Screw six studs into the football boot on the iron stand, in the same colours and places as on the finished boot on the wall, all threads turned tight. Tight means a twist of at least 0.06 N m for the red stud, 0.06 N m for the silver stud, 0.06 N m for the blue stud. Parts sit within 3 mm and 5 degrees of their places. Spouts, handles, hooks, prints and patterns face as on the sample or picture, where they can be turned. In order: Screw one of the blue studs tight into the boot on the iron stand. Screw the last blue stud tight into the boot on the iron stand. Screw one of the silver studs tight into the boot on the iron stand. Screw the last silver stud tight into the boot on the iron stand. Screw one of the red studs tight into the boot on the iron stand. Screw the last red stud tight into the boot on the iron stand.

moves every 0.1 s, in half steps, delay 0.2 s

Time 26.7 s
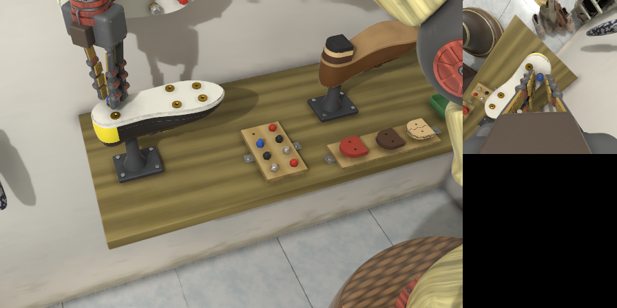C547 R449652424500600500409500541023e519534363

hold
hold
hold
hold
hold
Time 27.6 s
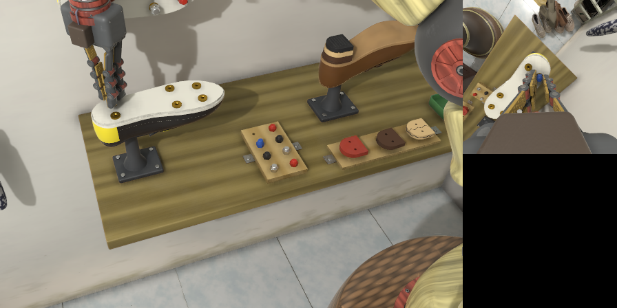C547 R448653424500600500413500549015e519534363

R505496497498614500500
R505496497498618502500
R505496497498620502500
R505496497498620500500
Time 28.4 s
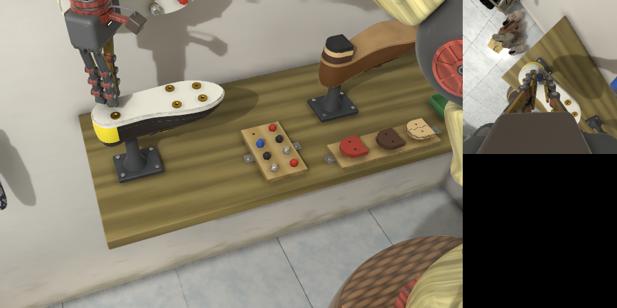C547 R448653425500600500551500586015e519534363

R502496498500618502500
R502496498500618502500
R502496498500618500500
R502496498498618500500
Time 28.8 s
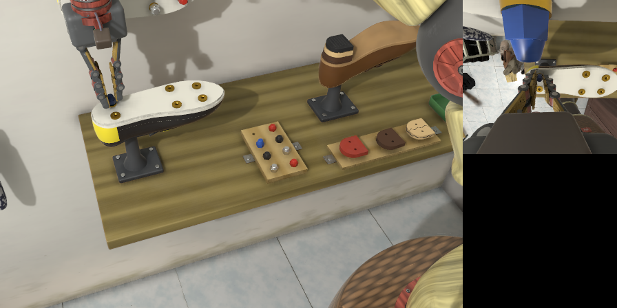C547 R448653424500600500598500520015e519534363

R502496498500618502500
R502496500500620502500
R502496500500618500500
R502496500500618500500
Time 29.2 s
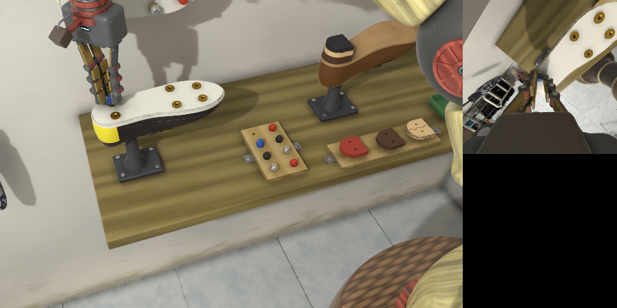C547 R448653424500600500586500450015e519534363

R502496500500618500500
R504496501500614502500
R504496501500608502500
R504496501500574500500
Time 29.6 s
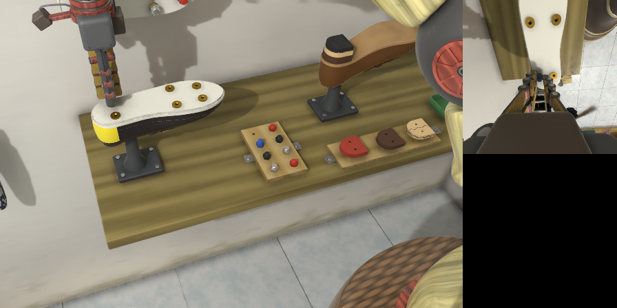C547 R448653424500600500521499402015e519535363

hold
R504496501502506500500
hold
hold
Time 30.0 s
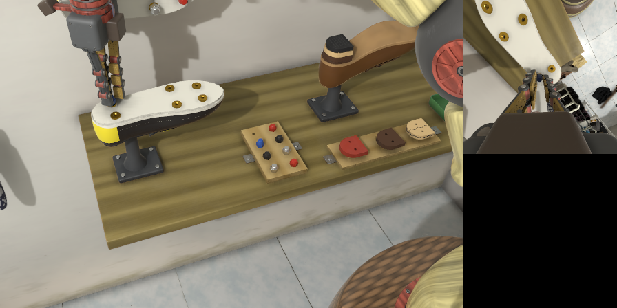C547 R448653424500600499479499402015e519534363

R504496501500498500510
R504496501500498500508
hold
hold
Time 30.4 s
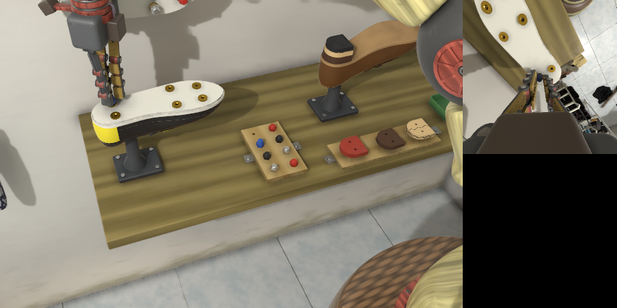C547 R448653424500600500478499402015e519534363

hold
hold
R502496498500498500500
R503496496500466500500
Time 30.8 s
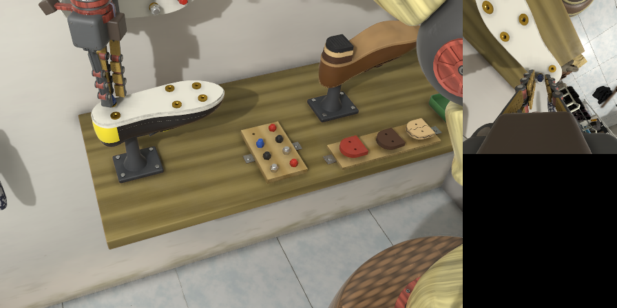C547 R448653425500600500478500402023e519534363

R502496498502426500500
R504498499502398500500
R504496499500386500500
R504496499500382500500
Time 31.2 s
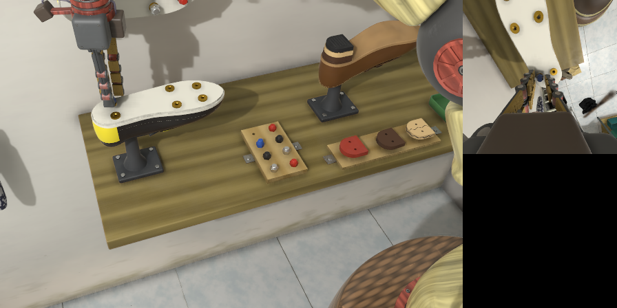C547 R448653424500600500512500401023e519534363

R502496498502382500500
R502498498502382500500
R502496498500382500500
R504496499500382500500
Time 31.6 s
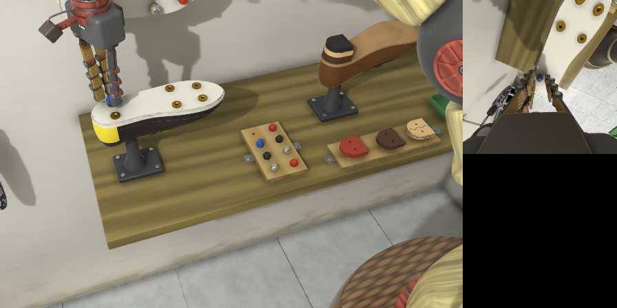C547 R448653424500600500581500441023e519534363

R504496501502382500500
R504496499502382500500
R502496498502382500500
R502496498500382500500
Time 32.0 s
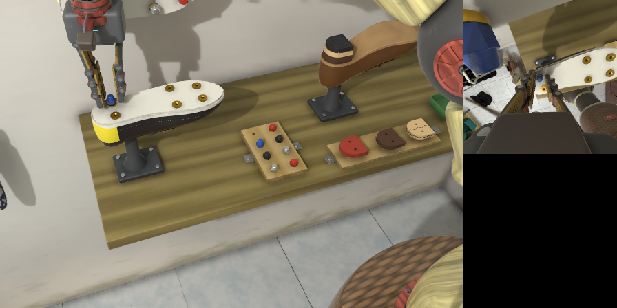C547 R448653424500600500595500530023e519534363

R502496498500382498500
R502496500502382500500
R502496498502382500500
R504496499500382500500
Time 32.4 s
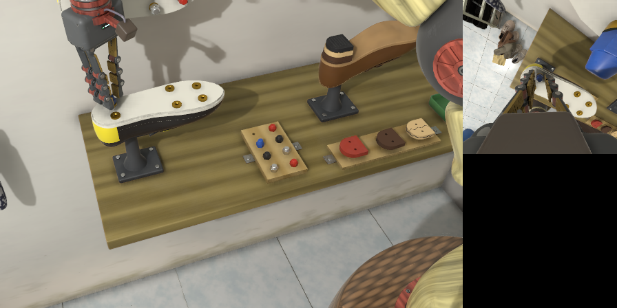C547 R448653424500600500551500586023e519535363

R504496499500382500500
R504498499500382500500
R502496498502382500500
R502496498502386500500
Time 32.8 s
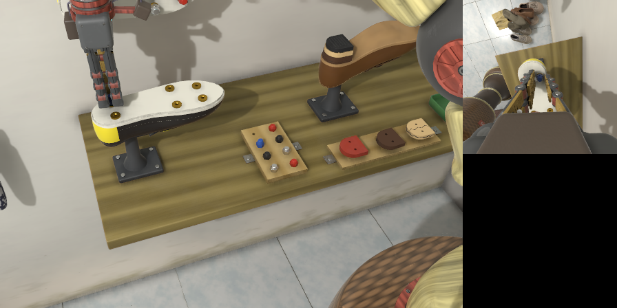C547 R448653424500600500470500596023e519535363

R502496498502392500500
R504496499500426500500
R502496498500468500500
hold
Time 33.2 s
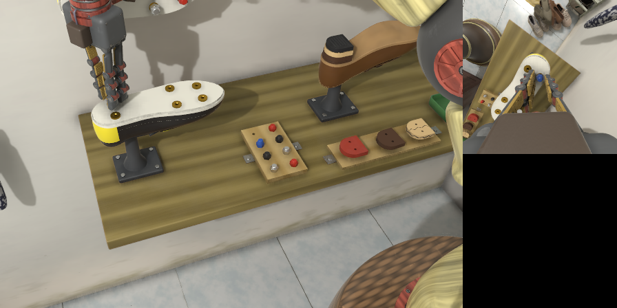C547 R448653424500600500412500547023e519534363

hold
R504496499500500500489
hold
hold
hold
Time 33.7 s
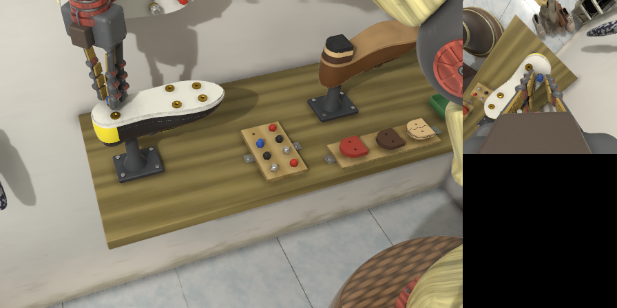C547 R448653424501600500409500541023e519535363

hold
hold
hold
hold
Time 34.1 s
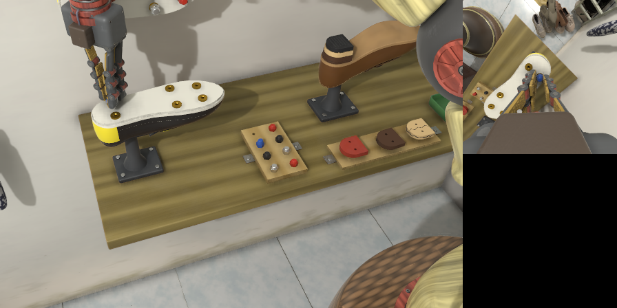C547 R448653424500600500409500541015e519535363

R504496499500502500500
R502496498500534500500
R502496498500574500500
R502496498500602502500
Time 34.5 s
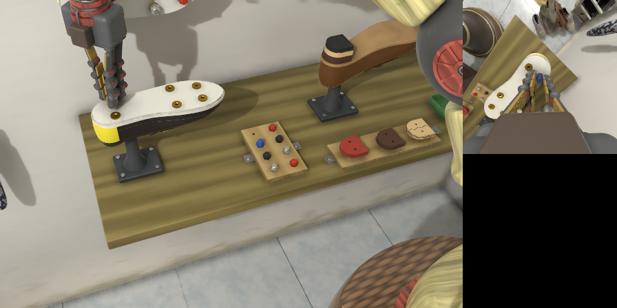C547 R448653424500600500410500543015e519535363

R502496498500614502500
R502496498500618500500
R502496498498618500500
R502496498498618502500
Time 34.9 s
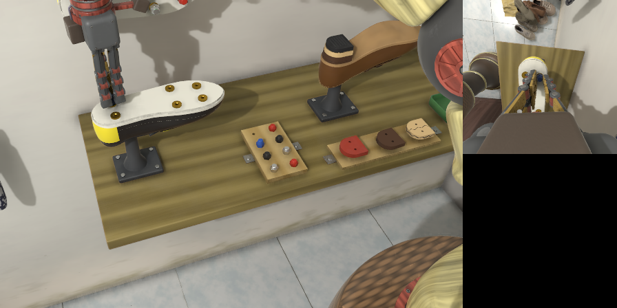C547 R448653424500600500471500596015e519535363

R502496498500618502500
R502496498500618500500
R502496498500618500500
R502496500500618502500
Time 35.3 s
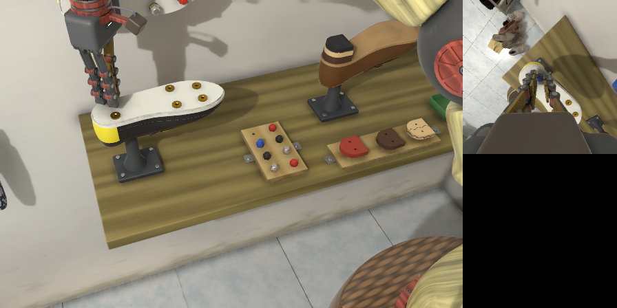C547 R448653424501600500551500586015e519535363

R502496500500618502500
R502496500500618502500
R502496500500618502500
R504496501500618502500
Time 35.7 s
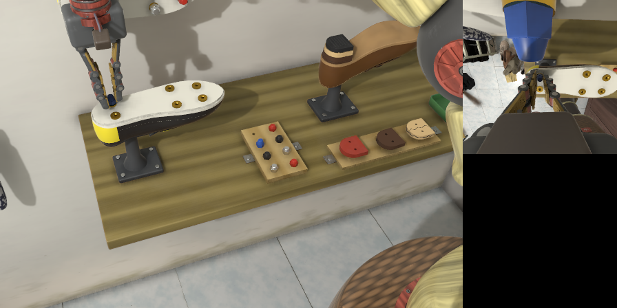C547 R448653424500600500595500530015e519535363

R504496501500618502500
R504496501500618500500
R504496501500618500500
R504496499500618500500
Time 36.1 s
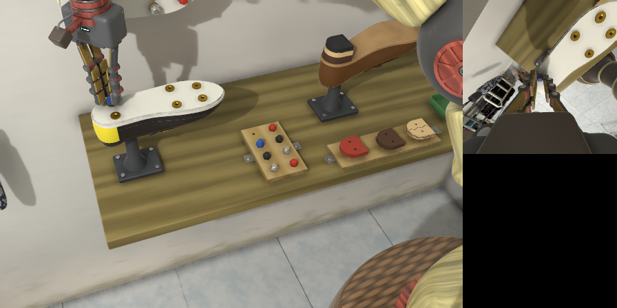C547 R448653424500600500581500441015e519535363

R504496499500618500500
R504496499500616500500
R504496499500608500500
R504496499500574500500
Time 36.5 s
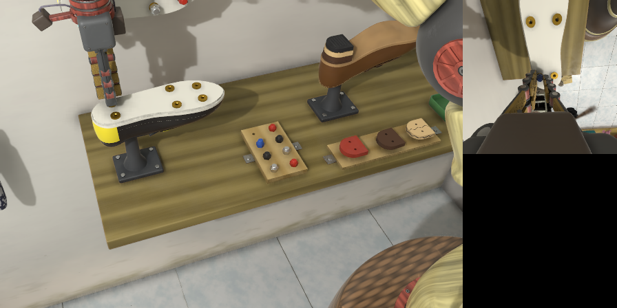C547 R448653424500600500521500402015e519535363

hold
hold
R504496499500500500500
hold
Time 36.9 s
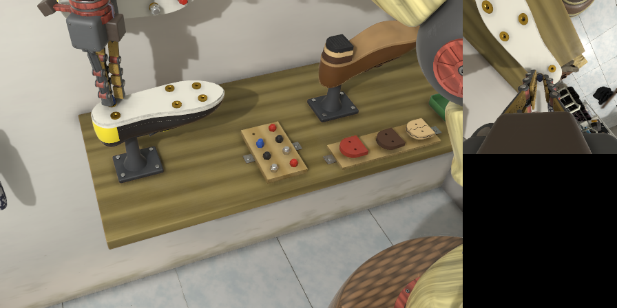C547 R448653424500600500478500402015e519535363

R504496499500500500510
R504496499500500500508
hold
hold
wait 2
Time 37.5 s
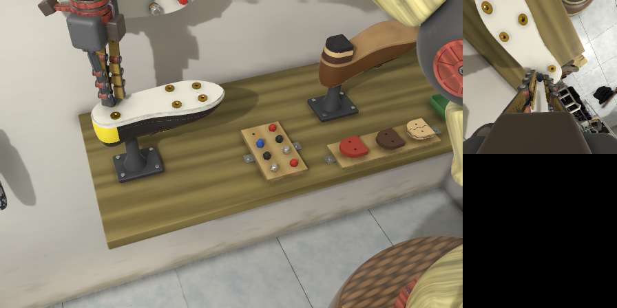C547 R448653424500600500478500402019e519535363

R502496498500496500500
R502496498500466500500
R502496498500426500500
R502496498500398500500
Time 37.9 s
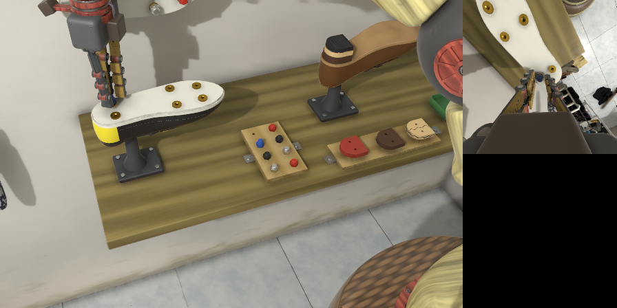C547 R448653424500600500481500402023e519535363

R504496499500386500500
R504496499500382502500
R504496499500382502500
R502496498502382500500
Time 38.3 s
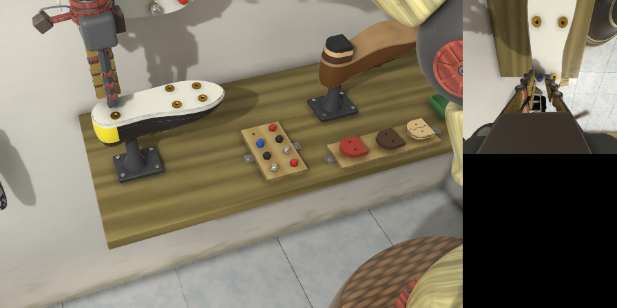C547 R448653424500600500559500419023e519535363

R502496500502382500500
R502496498502382500500
R504496501500382500500
R504496499500382500500
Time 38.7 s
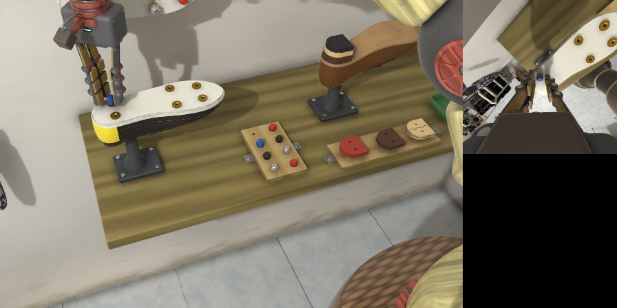C547 R448653424500600500598500479023e519535363

R502496498500382500500
R502496498502382500500
R502496498502382500500
R504496499502382500500
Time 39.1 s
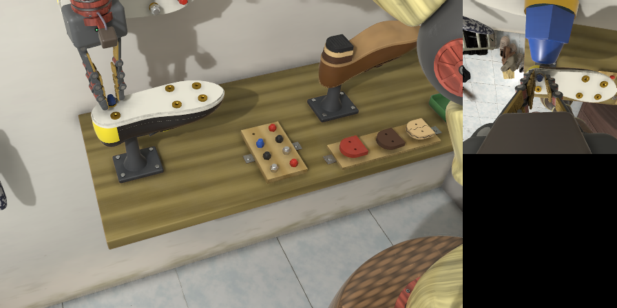C547 R448653424500600499581500558023e519535363

R502496498500382500500
R502496498500382500500
R502496500502382500500
R504498499502382500500
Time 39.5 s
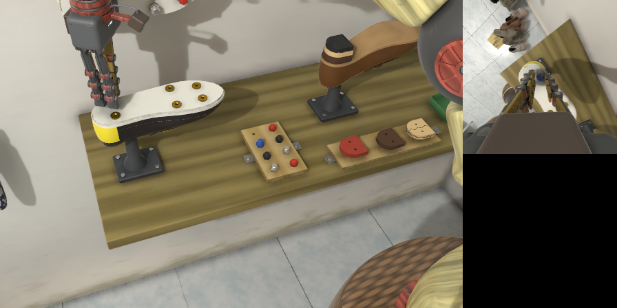C547 R448653424500600500501500600023e519535363

R504496499502382500500
R502496498500384500500
R502496498500392500500
R502496498500428500500
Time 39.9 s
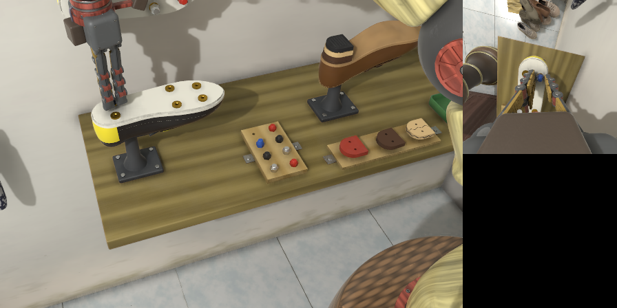C547 R448653424500600500427500568023e519535363

R504496499502468500500
hold
hold
R502496500500500500487
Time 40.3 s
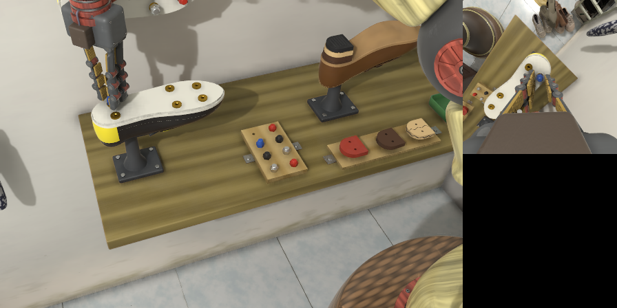C547 R448653424500600500409500541023e519535363

hold
hold
hold
hold
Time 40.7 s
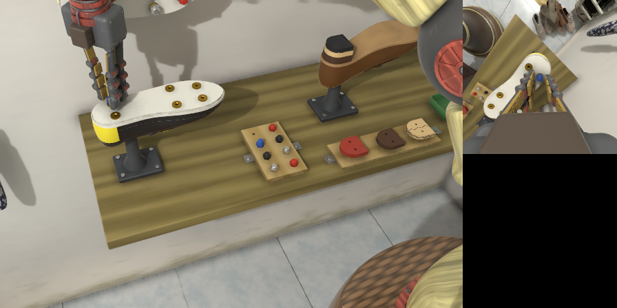C547 R448653425500600500409500541023e519535363

hold
hold
R505496497
hold
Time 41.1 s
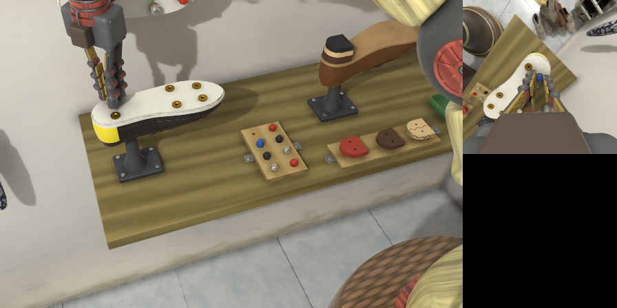C547 R448653425500600500409500541015e519535363

hold
R505496497500504500500
R505496497500534500500
R505496497498574500500
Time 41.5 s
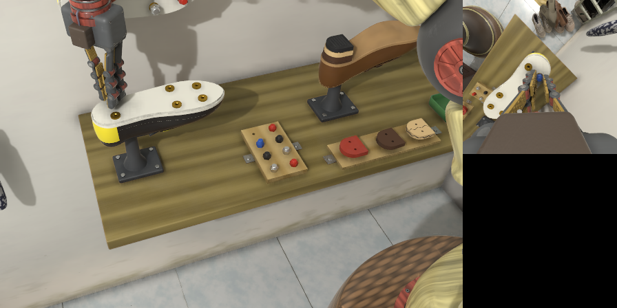C547 R448653425500600501409500542014e519534362

R505496497498602500500
R505496497498614500500
R505496497500618500500
R503496496498620502500
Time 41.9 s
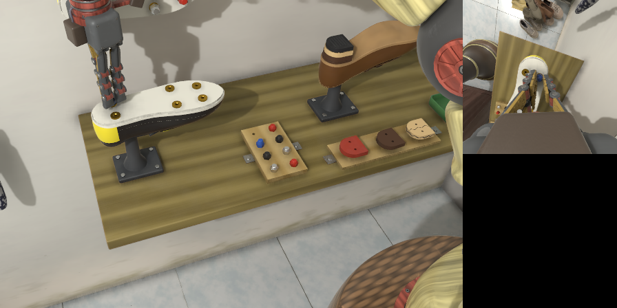C547 R448653425500600500442500582014e519535363

R502496498498620502500
R502496498498620502500
R502496498498618500500
R502496498498618500500
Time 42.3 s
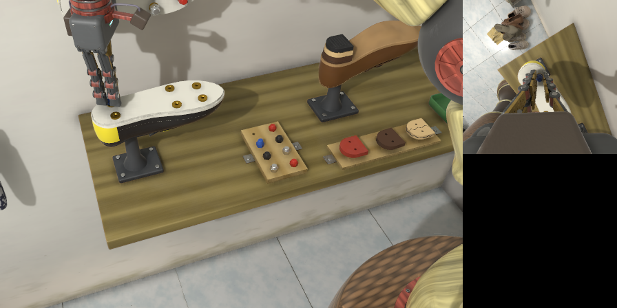C547 R448653424500600500532500595014e519535363

R502496498500618500500
R502496498500618502500
R502496498500618502500
R502496498500618502500
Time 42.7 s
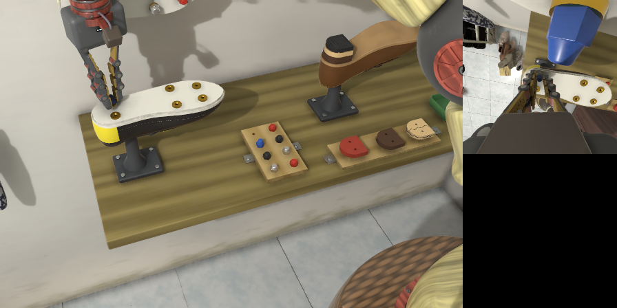C547 R448653424501600500587499549014e519535363

R502496500500618500500
R502496500500618502500
R502496500500618502500
R502496500500618502500
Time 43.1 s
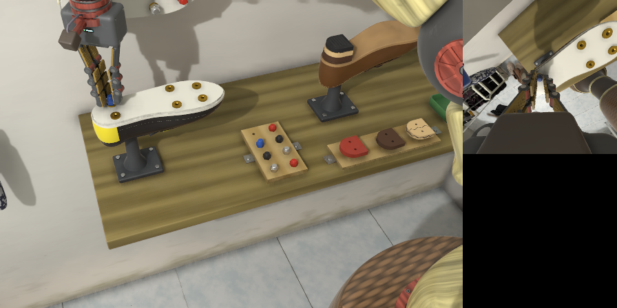C547 R448653424500600500591500459014e519535363

R502496500500620500500
R504496501500618500500
R504496501500592500500
R504496501500560500500
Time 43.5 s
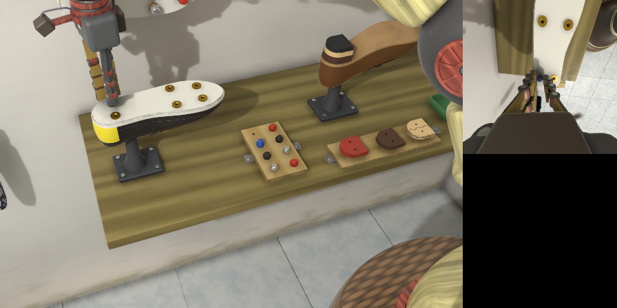C547 R448653424500600500540500408014e519535363

R504496499500490500500
hold
hold
hold
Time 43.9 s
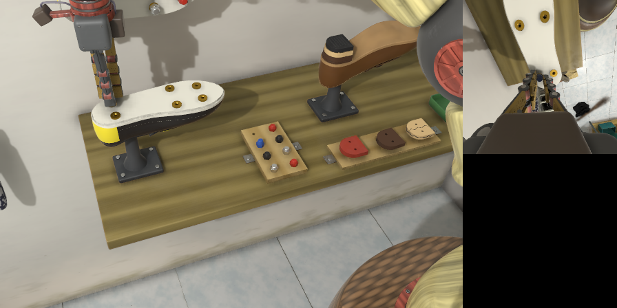C547 R448653424500600500519500402014e519535363

hold
R504496501500516500500
R504496501500536500500
R506496501500560500500
R506496501500576500500
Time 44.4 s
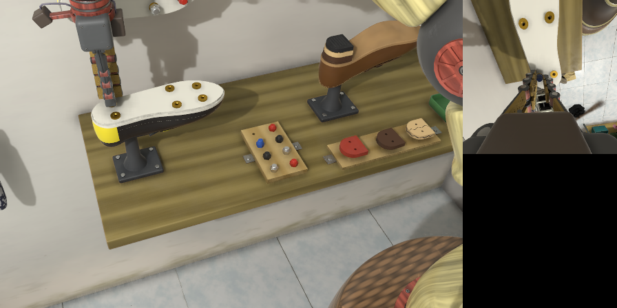C547 R448653424500600500517500401014e519535363

R506496501500572500500
R506496501500558500500
R506496501500534500500
hold
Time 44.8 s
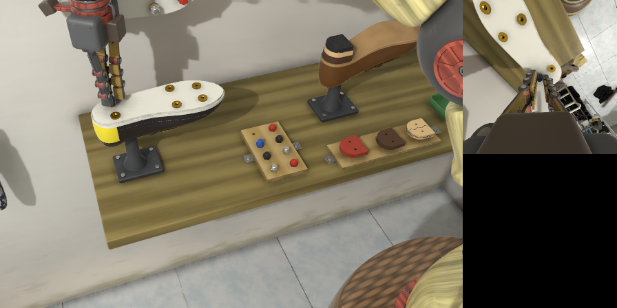C547 R448653424500600500467500406014e519535363

hold
hold
R504496499
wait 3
R502496498500500500500
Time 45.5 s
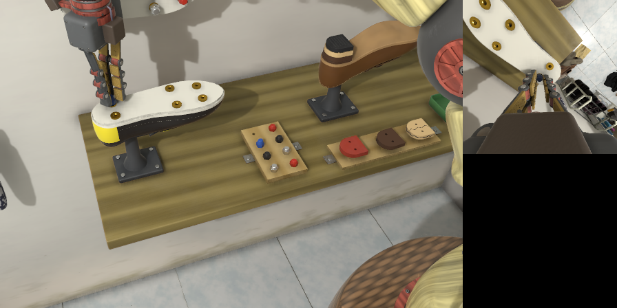C547 R448653424500600500458499409014e519535363

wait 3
R502496498500500500510
R502496498500500500508
hold
hold
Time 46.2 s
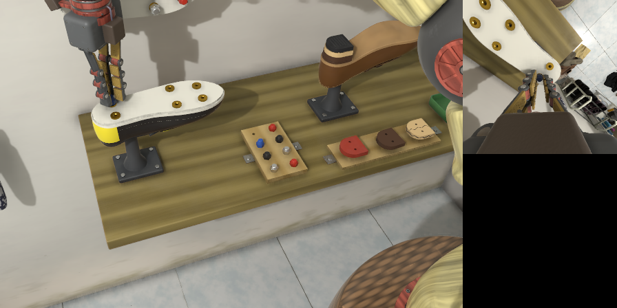C547 R448653424500600500458499409014e519535363

hold
hold
R504496499500494500500
R506496501502466500500
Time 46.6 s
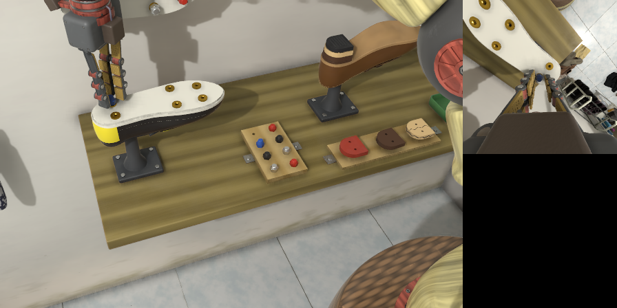C547 R448653424500600500458499409022e519535363

R506496501502436500500
R504496501502408500500
R504496499500392500500
R502496498500382500500
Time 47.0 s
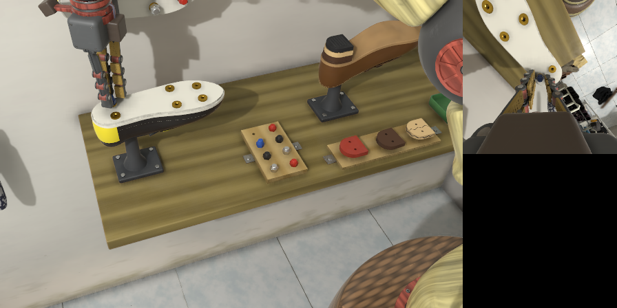C547 R448653424500600500496500400022e519535363

R502496498500382500500
R502496498502382500500
R504496499502382500500
R504496499500382500500
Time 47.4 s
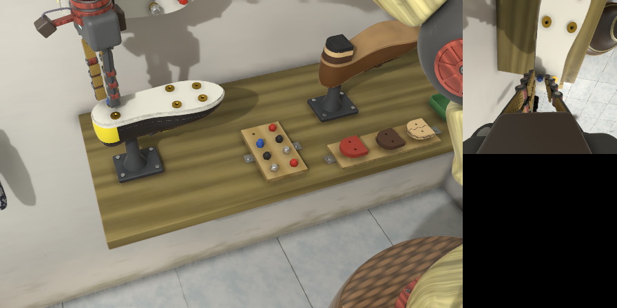C547 R448653424500600500563500422022e519535363

R504496499500382500500
R502496500500382500500
R502496498502382500500
R502496498502382500500
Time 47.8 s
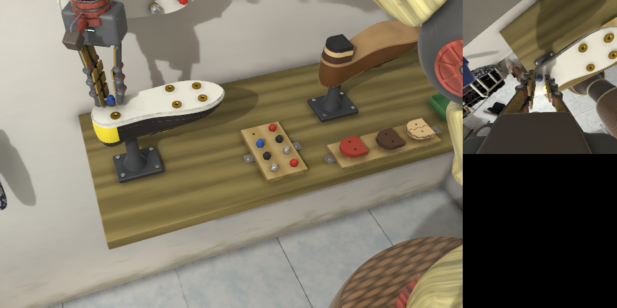C547 R448653424500600499600500505022e519535363

R504496499502382500500
R504496499500382500500
R502496498500382500500
R502496498500382500500
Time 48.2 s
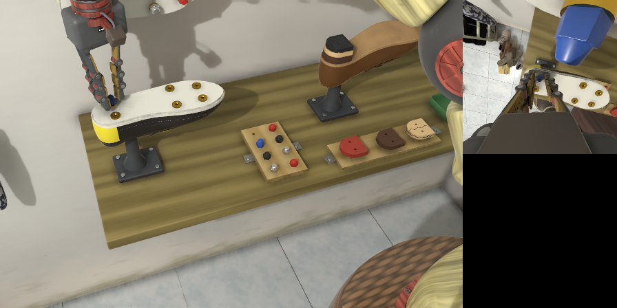C547 R448653424500600500571500570022e519535363

R502496498502382500500
R504496499502382500500
R502496498502382500500
R502496500500382500500
